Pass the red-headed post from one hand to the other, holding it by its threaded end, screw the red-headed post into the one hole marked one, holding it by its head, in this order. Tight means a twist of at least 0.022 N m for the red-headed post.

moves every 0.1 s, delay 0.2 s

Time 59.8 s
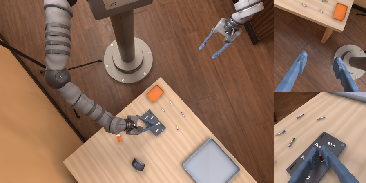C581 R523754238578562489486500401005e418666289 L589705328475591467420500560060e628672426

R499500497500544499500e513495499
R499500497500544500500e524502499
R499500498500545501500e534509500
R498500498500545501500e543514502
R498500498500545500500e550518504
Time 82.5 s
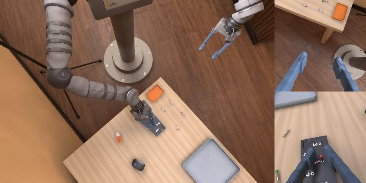C581 R524755236558562446432500427018e422664288 L589705328475591466420500560060e628672426

R499500503500452500500
R498500503501456500500
R498500503501462500500
R499499502501471500482
hold
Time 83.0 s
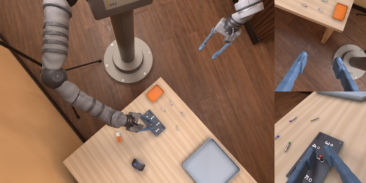C581 R524755238578562490487500401018e419666288 L589705328475591467420500560060e628672426

R500500501
hold
hold
hold
R500500500500503500500
R500500499500511500500
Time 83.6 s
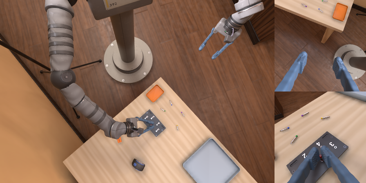C581 R523754238578562506507500400004e425672289 L589705328475591467420500560060e628672426

R500500498500521500500
R500500498500532500500
R500500497500539500500
R499500497500543499500e496481499
R499500497500544499500e509489499
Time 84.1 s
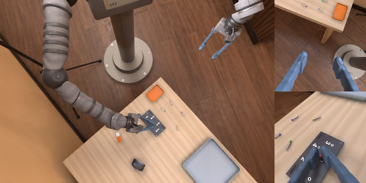C581 R523755237576562479474500403005e418665288 L589705328475591467420500560060e628672426

R498500497500544500500e519497499
R498500497500544501500
R498500498500545501500
R498500498500545500500
R498500498500545500500
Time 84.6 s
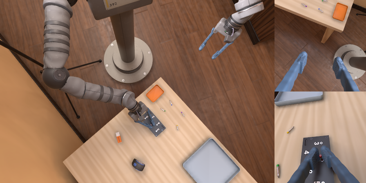C581 R523754236548562438420500439005e426664288 L589705328475591467420500560060e628672426

R497500498500545500500
R497500499499545501500e564521515
R497500499499545501500e568522521
R498500500499545501500e570523527
R498500500499542500500
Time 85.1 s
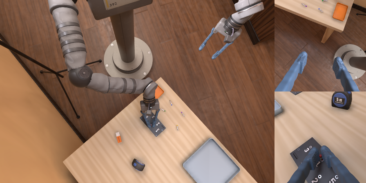C581 R521754236499562421400500501005e450673293 L589705328475591467420500560060e628672426

R498500501499536500500
R499500501500526500512
R499500501500515500500
hold
R500500500
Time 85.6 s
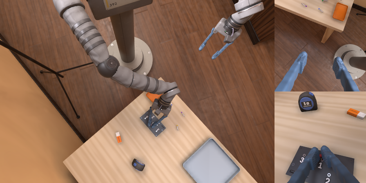C581 R520754236462562431412499547012e472681305 L589705328475591467420500560060e628672426

R501500499499495499500
R502500499500487499500
R501500498500475500500
R502500498500463500500
R502501499500455500500e431472467
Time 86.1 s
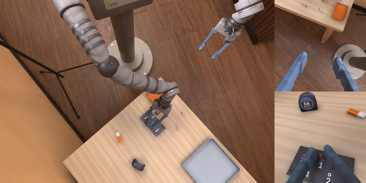C581 R521754236471561427407500537018e466679301 L589705328475591467420500560060e628672426

R503500501501451500500
R503500502501449500500
R504500503501448500500
R503501503501448500500
R504500503501448499500
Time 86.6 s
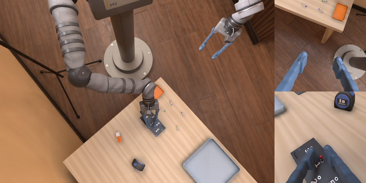C581 R522754236524561425405499469018e437668290 L589705328475591466420500560060e628672426

R503500503501448499500
R502499503501448499500
R501500504501449500500
R500500504500451500500
R499500503500454500500
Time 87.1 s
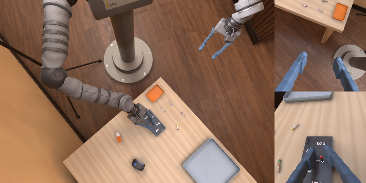C581 R524755237569562461451500413018e418663288 L589705328475591466420500560060e628672426

R498500503500460500500
R498500502501467500500
R498500502501479500500
R500499501
R500500501500496500500
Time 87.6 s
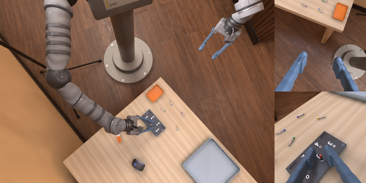C581 R523755238578562501502500400018e422669289 L589705328475591467420500560060e628672426

hold
R500500500
hold
R500500499500500500482
hold
R500500500
hold
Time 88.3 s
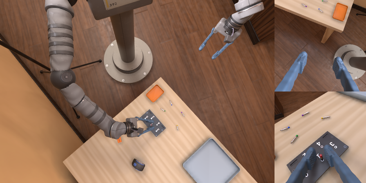C581 R523754238578562506508500400018e425672289 L589705328475591467420500560060e628672426

hold
hold
hold
hold
R500500500500505500500
R500500499500513500500
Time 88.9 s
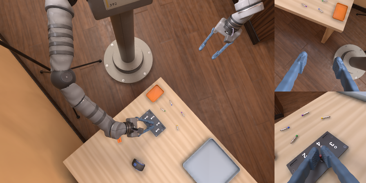C581 R523754238578562506508500400004e425672289 L589705328475591467420500560060e628672426

R500500498500523499500
R501500497500533499500
R500500497500539499500
R500500497500543500500
R499499497501544500500e513486499
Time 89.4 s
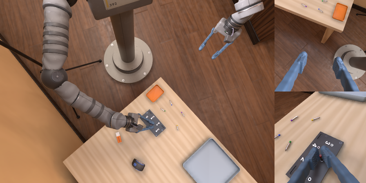C581 R523755238577562483479500402004e418668289 L589705328475591467420500560060e628672426

R499499497501544500500
R499499497500544500500e525512500
R498500497500545501500e533521501
R498500498500545501500e543524503
R498500498500545500500e553523506
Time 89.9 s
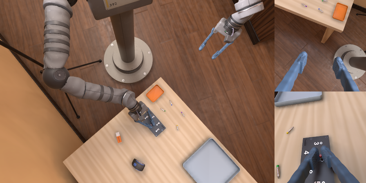C581 R523754236547561437420500440005e425666288 L589705328475591467420500560060e628672426

R498500498500545500500
R498500498499545500500
R498500499499545500500
R498500499499545500500
R498500500500541500500
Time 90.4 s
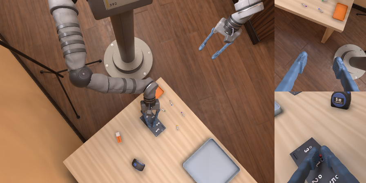C581 R521754236498562421400500502005e449676293 L589705328475591467420500560060e628672426

R498500500500535500500
R499500501500525500512
R499500500499514500500
R500500500
hold
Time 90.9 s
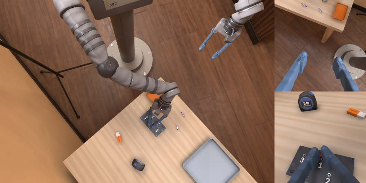C581 R520754236462562431412499547005e471684305 L589705328475591467420500560060e628672426

hold
hold
R501500500500495500500
R501500499500486500500e475489482
R501500498500474500500e455481471
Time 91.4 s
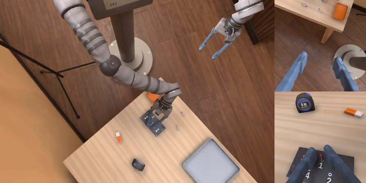C581 R521754236463561430412500547018e471684305 L589705328475591467420500560060e628672426

R501500498500463500500
R502501500501455500500
R503501501501451500500
R504501502501449500500
R504500502501448499500e429474485
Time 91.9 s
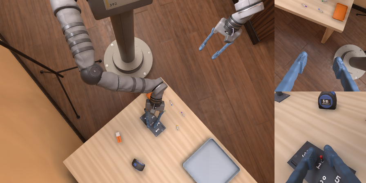C581 R521754235502561421400499497018e447675293 L589705328475591466420500560060e628672426

R504500503501447499500
R503500503501447500500
R503500504501448500500
R502499503500449500500
R501499504500450499500
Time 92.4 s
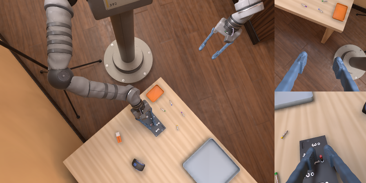C581 R523755236555562444429499430018e422665288 L589705328475591466420500560060e628672426

R500500504501451500500
R499500503501454500500
R498500503501460500500
R498500502500468500482
R498500502500480500500
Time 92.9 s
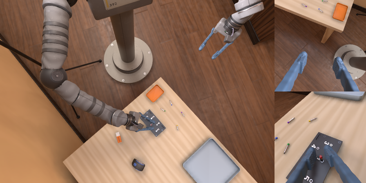C581 R524755238578562492489500401018e421667288 L589705328475591467420500560060e628672426

R500499501
hold
hold
hold
R500499500500502500500
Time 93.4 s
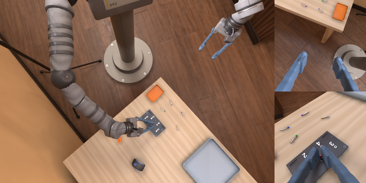C581 R523755238578562505507500400005e426671289 L589705328475591467420500560060e628672426

R500499499500509500500
R500499498500518499500
R501499498500529499500
R500499497500537499500
R500499497500542500500
R499499497500544500500e503490499
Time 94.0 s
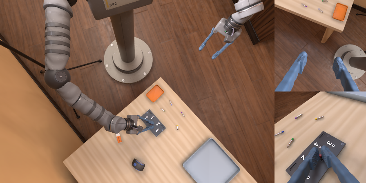C581 R523755238578562487483500401005e418666289 L589705328475591467420500560060e628672426

R499499497500544500500
R498500497501544500500
R498500497501544500500
R498500497500545500500
R498500497500545501500
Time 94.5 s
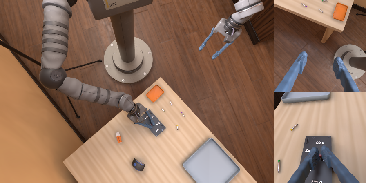C581 R523755237554562443427500431005e423666288 L589705328475591467420500560060e628672426

R498500498499545501500
R497500498499545501500e563522513
R497500498499545500500e567522519
R497500499499545500500
R497500499499544500500
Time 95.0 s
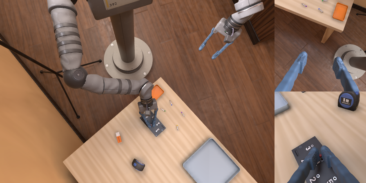C581 R521754236508562422400500490005e446674292 L589705328475591467420500560060e628672426

R498500500499538500500
R498500500500530500512
R499500500500518500500
hold
hold
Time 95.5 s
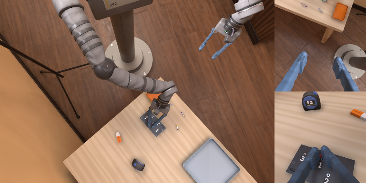C581 R520754236465562430410499544005e471683305 L589705328475591467420500560060e628672426

R500501500
hold
R500501500499498500500
R501500499499490500500
R501500499500480500500
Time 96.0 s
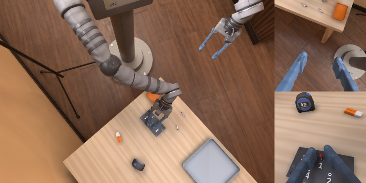C581 R520754236462562431412499548018e471683305 L589705328475591467420500560060e628672426

R502500498500467500500e443478467
R502500499501457499500e431474465
R503501500501451499500e424472469
R503501502501449500500e424473476
R503501503501448500500e428475483
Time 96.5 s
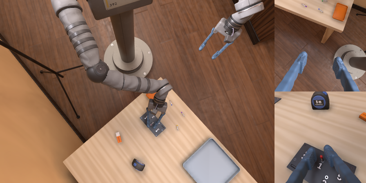C581 R521754235492561421401500510018e449675293 L589705328475591466420500560060e628672426

R504500503501448500500e433476489
R503500503501448500500e440478494
R503500504501448499500e451481498
R503500504500448499500
R502500504500449500500
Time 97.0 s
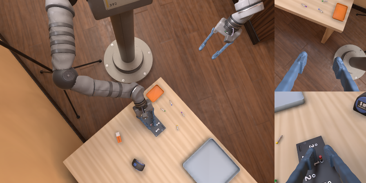C581 R523755236547562437420499440018e423665288 L589705328475591466420500560060e628672426

R500500504500450500500
R499500504501452500500
R498500503501457500500
R498500503501464500500
R498500502501475500500e526515501
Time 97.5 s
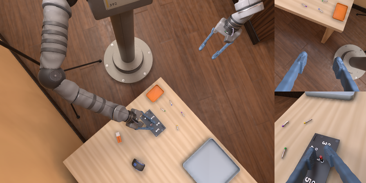C581 R524755237577562483479500402018e419667289 L589705328475591467420500560060e628672426

hold
R500500501500495500500
hold
hold
R500500500500500500482
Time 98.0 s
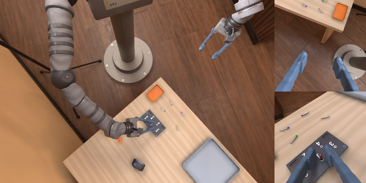C581 R523755238578562506507500400018e426671289 L589705328475591467420500560060e628672426

hold
hold
hold
hold
R501500499500506500500
R501500499500514500500
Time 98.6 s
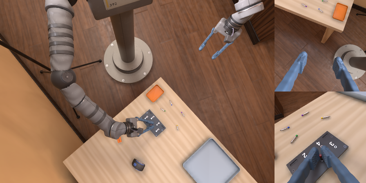C581 R523755238578562506507500400005e426671289 L589705328475591467420500560060e628672426

R501500498500525500500
R501500497500534500500
R500499497500541499500
R500499497500544499500
R500499497500545499500e508496499
